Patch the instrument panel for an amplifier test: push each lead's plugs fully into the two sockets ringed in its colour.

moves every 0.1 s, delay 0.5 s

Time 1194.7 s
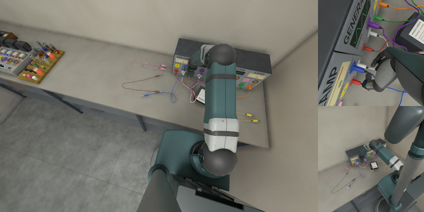C566 R555699414454566559564571471013t517527606i517566607m506543574e556581328

R496496478t500501500i500499500m500501500
R491500476500498500500m500500501
R484504478501493498500i500501501m500500501
R479506481502487497500t500499500
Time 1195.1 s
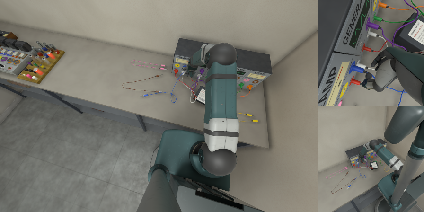C566 R555699413453566559564571471012t517528606i517566607m506543574e556580328

R478507485503484496500
R478507488503483495500
R478507490503483495500
R478507490504482495500
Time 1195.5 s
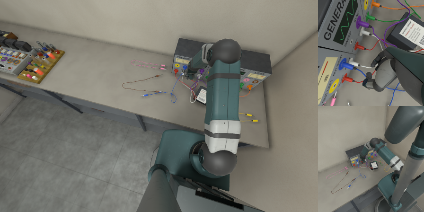C566 R553698405452566558565571473011t517529606i518565607m506544574e555575325

R477507491504482495500
R477507491504483495500
R477507492504483495500
R478507491504483495500
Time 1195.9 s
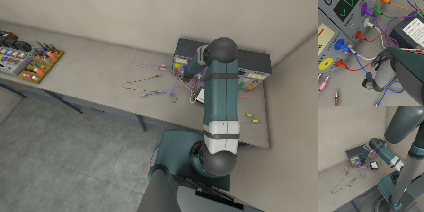C566 R544701398444567549574567492011t517528606i518566608m506543574e551573324

R477507492504483495500
R477507491505483494500
R477507491505482494500
R477507491504483494500
